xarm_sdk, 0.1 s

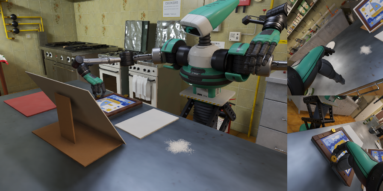R 492 -415 48, -2 3 -100, -41 91 3, 20, tips 15 30 125, 24 64 126, 6 64 126, -10 41 66, -22 39 59. L 379 366 307, 16 0 -99, -99 0 -16, 96, tips 15 12 123, 21 -106 124, 4 -106 125, -13 -107 122, -28 -104 102. Base. Camera 1163 598 468, -68 -65 -34, -69 72 -1
right.set_servo_cartesian([491.6, -415.3, 48.4, 178.3, -0.3, -155.9])
right.set_gripper_position(174)
right.move_thumb(14.8, 29.5, 124.7)
right.move_index(24.1, 64.3, 125.5)
right.move_middle(6.5, 64.1, 125.7)
right.move_ring(-9.9, 40.5, 66.4)
right.move_little(-21.6, 39.4, 59.4)
left.set_servo_cartesian([379.1, 366.2, 306.9, -171.0, 0.1, -89.7])
left.set_gripper_position(850)
left.move_thumb(15.0, 12.0, 123.1)
left.move_index(21.1, -105.7, 124.2)
left.move_middle(4.0, -106.2, 125.3)
left.move_ring(-12.5, -106.9, 121.5)
left.move_little(-28.1, -104.4, 102.2)
base.move(0.0, 0.0, 0.0)

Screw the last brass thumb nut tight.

right.set_servo_cartesian([490.2, -416.0, 47.5, 178.4, -0.3, -165.2])
right.set_gripper_position(31)
right.move_thumb(17.3, 50.4, 115.6)
right.move_index(22.5, 57.1, 121.9)
right.move_middle(5.4, 55.3, 120.6)
right.move_ring(-9.9, 40.5, 63.8)
right.move_little(-20.5, 39.4, 57.4)
left.set_servo_cartesian([379.3, 365.9, 306.9, -171.0, 0.1, -89.7])
base.move(0.0, -0.1, 0.0)
